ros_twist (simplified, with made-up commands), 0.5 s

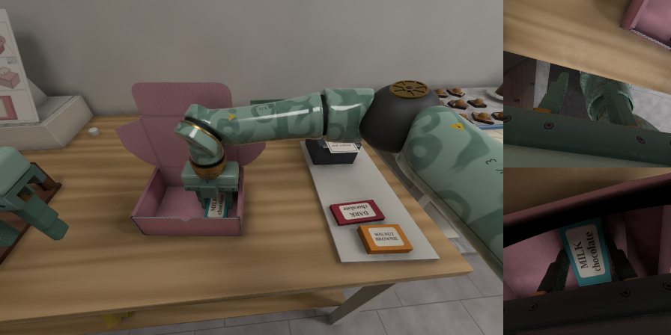R 528 25 818, 0 0 -100, -16 -99 0, 51. L 397 249 978, 1 0 -100, 0 -100 0, 50. Base. Head -8 44. Camera 227 -18 1220, 71 -10 -69, -14 -99 0

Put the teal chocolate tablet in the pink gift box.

right_twist: {linear: {x: 0.000, y: 0.000, z: 0.000}, angular: {x: 0.00, y: 0.00, z: 0.00}}
right_gripper: {position: 0.069}
left_twist: {linear: {x: 0.000, y: 0.000, z: 0.000}, angular: {x: 0.00, y: 0.00, z: 0.00}}
left_gripper: {position: 0.050}
cmd_vel: {linear: {x: 0.000, y: 0.000}, angular: {z: 0.000}}
head: {pan: 0.00, tilt: 0.00}
